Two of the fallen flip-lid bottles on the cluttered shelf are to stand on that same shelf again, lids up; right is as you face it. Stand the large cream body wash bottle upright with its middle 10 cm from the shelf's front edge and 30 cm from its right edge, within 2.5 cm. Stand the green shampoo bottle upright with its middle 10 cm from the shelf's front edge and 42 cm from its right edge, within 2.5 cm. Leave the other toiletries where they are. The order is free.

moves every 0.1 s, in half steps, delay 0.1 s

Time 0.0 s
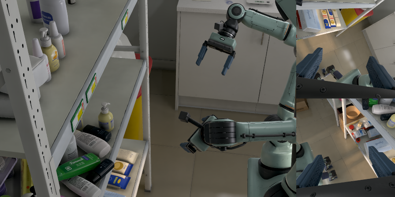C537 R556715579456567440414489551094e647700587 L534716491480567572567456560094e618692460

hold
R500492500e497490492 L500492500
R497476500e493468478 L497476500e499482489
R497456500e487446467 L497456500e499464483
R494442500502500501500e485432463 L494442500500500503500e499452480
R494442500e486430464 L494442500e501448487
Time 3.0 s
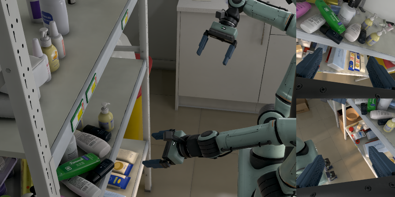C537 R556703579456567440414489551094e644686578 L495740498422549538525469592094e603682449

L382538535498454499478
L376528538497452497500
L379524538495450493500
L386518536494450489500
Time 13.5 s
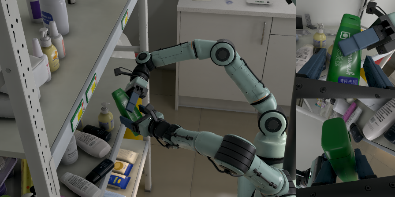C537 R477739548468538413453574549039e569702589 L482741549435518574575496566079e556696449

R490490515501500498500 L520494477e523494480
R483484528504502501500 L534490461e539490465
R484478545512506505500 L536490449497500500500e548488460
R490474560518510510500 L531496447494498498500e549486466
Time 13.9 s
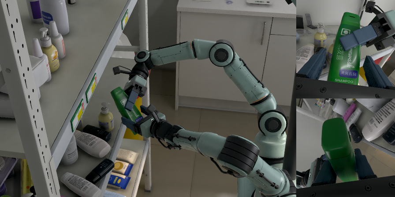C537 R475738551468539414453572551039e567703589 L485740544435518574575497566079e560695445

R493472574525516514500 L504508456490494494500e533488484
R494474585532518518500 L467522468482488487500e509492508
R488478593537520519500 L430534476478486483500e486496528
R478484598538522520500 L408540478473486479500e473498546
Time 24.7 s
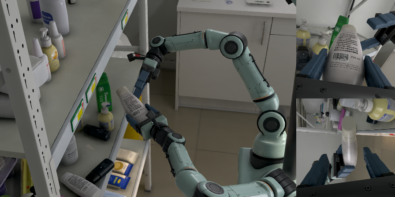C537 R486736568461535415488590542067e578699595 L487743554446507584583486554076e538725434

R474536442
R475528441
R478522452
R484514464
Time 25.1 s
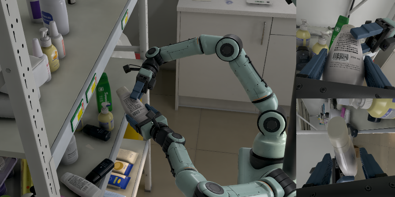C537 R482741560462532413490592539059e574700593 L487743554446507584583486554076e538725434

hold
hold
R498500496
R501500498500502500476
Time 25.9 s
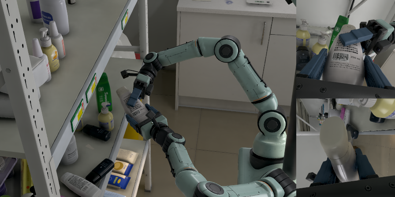C537 R481742557461532414491592539042e573700592 L487743554446507584583486554076e538725433

hold
L500500500500498500519
hold
hold
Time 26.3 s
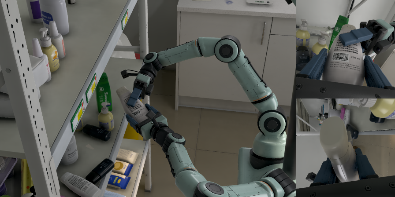C537 R481742557461533414491592539042e573700592 L487743554446507584583486554094e538725434

L500500500500500500500
R497496503 L504500495
R493496508497498500500 L509498487
R488494519499498502500 L519498469
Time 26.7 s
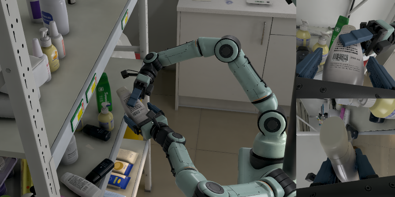C537 R481742557461533414491592539042e573700593 L487743554446507584583486555094e539725433

R484492534502500501500 L533496447
R482490551509502505500 L546494426
R484490566518504510500 L559492408
R488490583526506515500 L567492399
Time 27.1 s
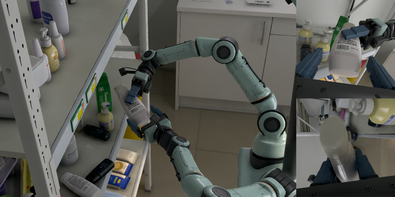C537 R478741564460535415489590542042e571703594 L493742544446507584583486555094e546724424

R492490597535508520500 L573492393
R494492604540508522500 L565494402
R493494605544510523500 L553494421
R488498607544510523500 L536496447
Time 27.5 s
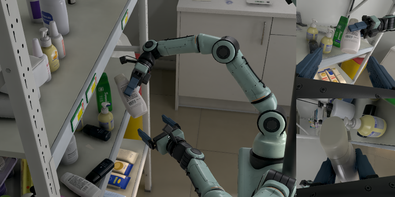C537 R477740577454544423482580557042e573702595 L503741530446507584583486555094e562725410

R484498606544510523500
R480500605544510523500
R474502602544512523500
R468504597544512523500
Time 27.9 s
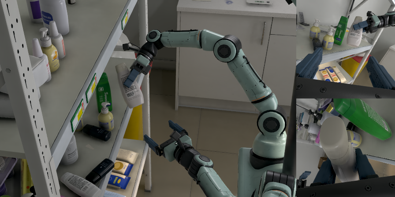C537 R474740595442556440476559577042e574702596 L506741525446507584583486555094e566726407

R462504592544512523500
R456502584544512523500
R451502580543512524500
R445502574543510524500
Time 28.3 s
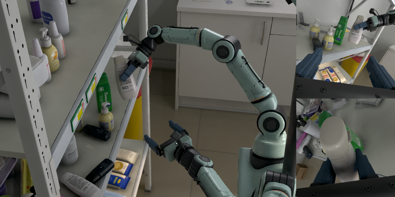C537 R468741607433560456476539589042e573704597 L506741525446507584583486554094e566726407

R442500572543510524500
R439502566541510523500
R443506559538510523500
R451516547531508519500
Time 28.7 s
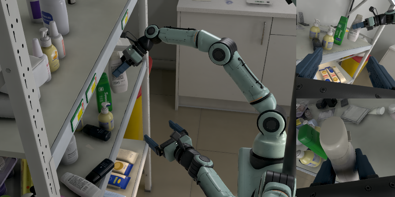C537 R459741618424559473477515596042e569707597 L506741525446507584583486554094e566726407

R467530532522506514500
R480538520
R491538508506502502500
R497526503
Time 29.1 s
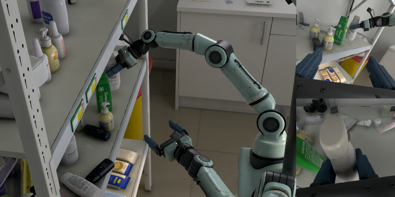C537 R454746623419556482480501598042e567709598 L506741525446507584583486554094e566726407

R502516501
hold
hold
hold
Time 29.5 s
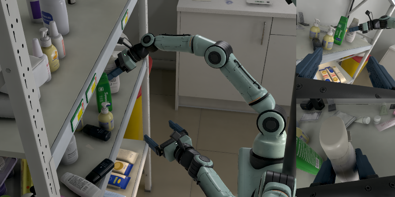C537 R453749624419556483480501598042e567710598 L506741525446507584583486554094e566726407

hold
R500500500
R500504500
R500510500
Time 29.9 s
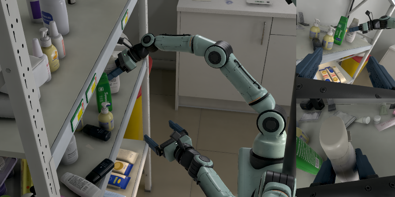C537 R454749624419556483480501598042e567710598 L506741525446507584583486554094e566726407

R500514500
R501516498
R501516498
R501514498
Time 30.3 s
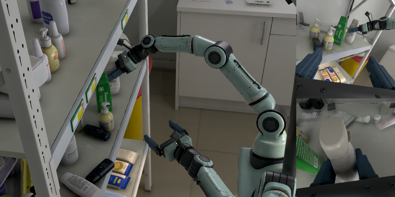C537 R453752624419556483480501598042e567710598 L506741525446507584583486554094e566726407

R500514500
R500516500
R500498500
hold
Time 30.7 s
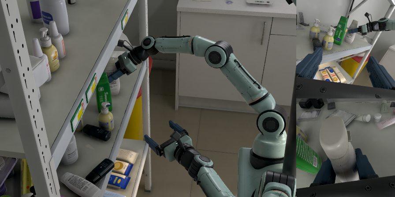C537 R454752624419556483480500598042e567710598 L506741525446507584583486554094e566726407

hold
hold
hold
hold
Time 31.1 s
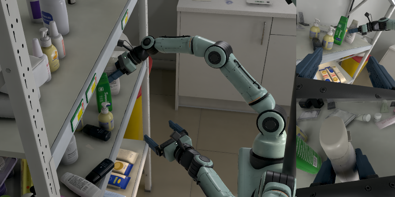C537 R454752624419556483480501598042e567710598 L506741525446507584583486554094e566726407

R500500500500500500522
hold
hold
hold
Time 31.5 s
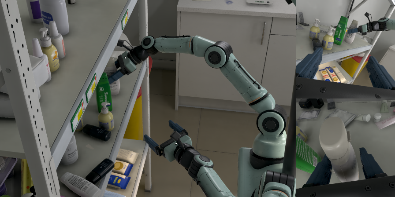C537 R454752624419556483480501598064e567710598 L506741525446507584583486554094e566726407

R504500501
R511498502
R524492506
R542488510
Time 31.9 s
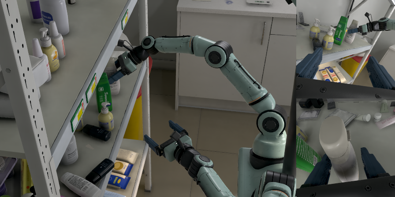C537 R455752624419556483480501598064e568709599 L506741525446507584583486554094e566726407

R560482513500500500503
R578478518
R592474520500500500513
R602470520
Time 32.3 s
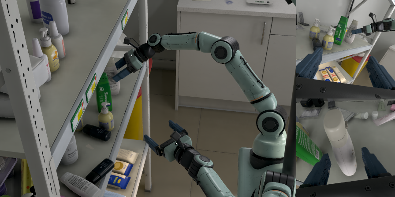C537 R463749626419556483480501598079e577702599 L506741525446507584583486554094e566726407

R609470521500500500513
R608468520
R595474519
R573478514
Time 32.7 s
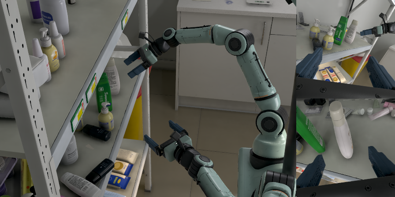C537 R482744630418556484480500598093e590695598 L506741525446507584583486554094e566726407

R547488510
R524494506
hold
hold
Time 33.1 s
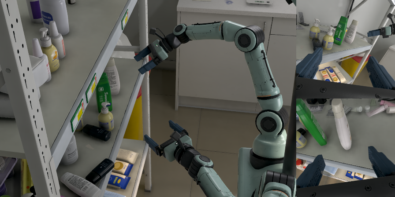C537 R488742631419556483480500598093e594693598 L506741525446507584583486554094e566726407

hold
hold
R500500500
hold
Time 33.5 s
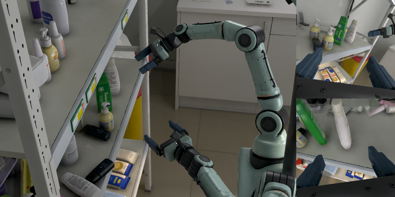C537 R488742631419556483480500598093e594693598 L506741525446507584583486554094e566726407

hold
hold
hold
hold
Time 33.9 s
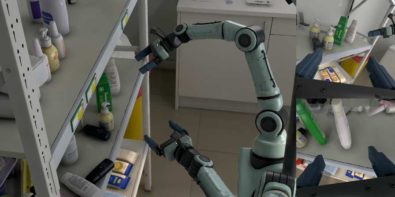C537 R488742631419556483480500598093e594693598 L506741525446507584583486554094e566726407

hold
hold
hold
hold
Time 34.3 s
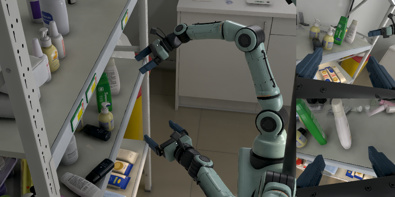C537 R488742631419556483480500598093e594693598 L506741525446507584583486554094e566726407

hold
hold
hold
hold
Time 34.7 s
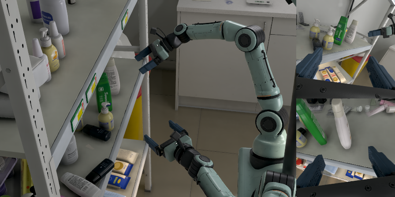C537 R488742631419556483480500598093e594693598 L506741525446507584583486554094e566726407

done
